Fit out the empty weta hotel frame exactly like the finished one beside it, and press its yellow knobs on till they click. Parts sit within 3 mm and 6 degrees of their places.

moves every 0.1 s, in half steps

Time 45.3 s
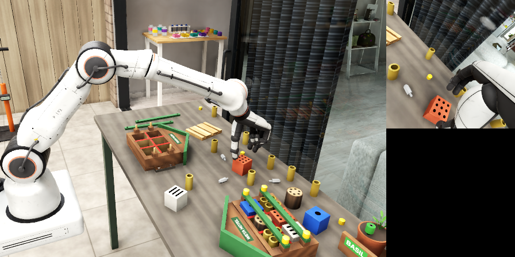C526 R555656528499600500574500567077t521517677i533616678m509615678r486557593l470556584e436564481

hold
hold
hold
R498500499
R497500500
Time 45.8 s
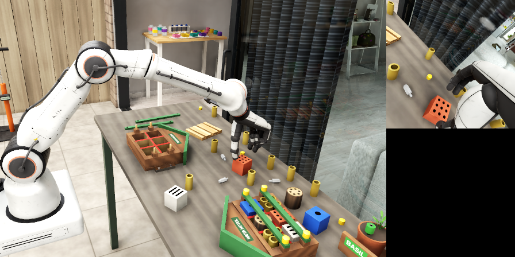C526 R554656528500600500574500567077t521517677i533616678m509615678r486557593l470556584e436564481

hold
hold
hold
R497514500t500505500i500495500m500494500
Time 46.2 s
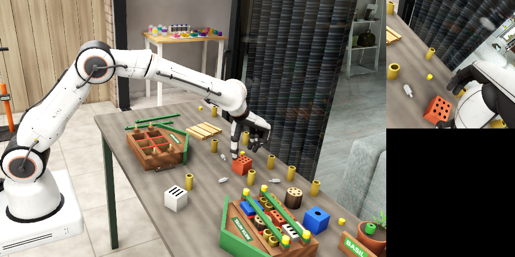C526 R554656528500600500574500567077t521517677i533616678m509615678r486557593l470556584e436563481

R494530501500502500500
R494536501t500505500i500495500m500494500
R497526500t500504500i500495500m500494500
R498514499t500504500i500495500m500494500
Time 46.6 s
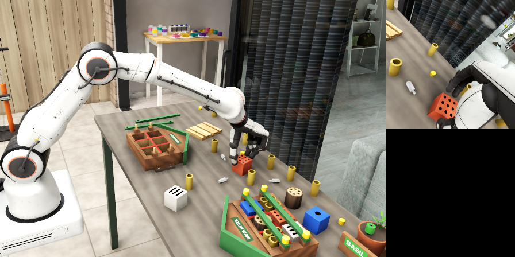C526 R554663529500600500575500567063t522523677i533608678m509606678r486557593l470556584e437564482

Rt500504500i500495500m500494500
Rt500504500i500495500m500494500
Rt500504500i500495500m500494500
Rt500504500i500495500m500494500
